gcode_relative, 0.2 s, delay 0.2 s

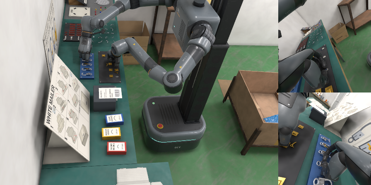R 663 1 21, -2 -1 -100, 35 94 -2, 0, tips 17 38 107, 24 53 109, 6 45 67, -13 42 59. L 500 36 8, 1 1 -100, -17 98 1, 0, tips 17 -35 107, 25 -58 109, 6 -44 75, -13 -40 66. Camera 687 1324 1040, -20 -69 -69, -98 17 11

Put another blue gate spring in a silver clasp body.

T1 G91 G1 X0.2 Y0.0 Z-0.4 A0.0 B0.0 C0.0 S0.1
